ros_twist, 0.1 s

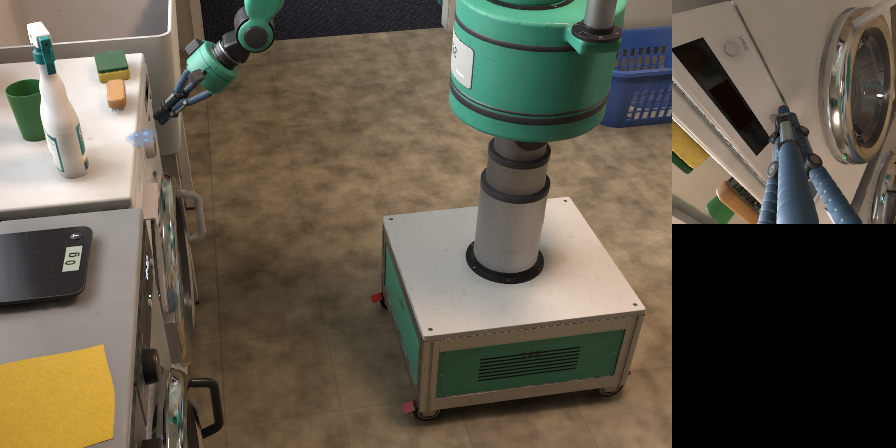R 808 -103 758, 75 -4 -66, -64 -30 -71, 2. Camera 654 1546 1637, -11 -80 -59, -99 15 -2

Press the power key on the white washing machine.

twist: {linear: {x: 0.025, y: 0.000, z: -0.004}, angular: {x: 0.00, y: 0.00, z: 0.00}}
gripper: {position: 0.000}
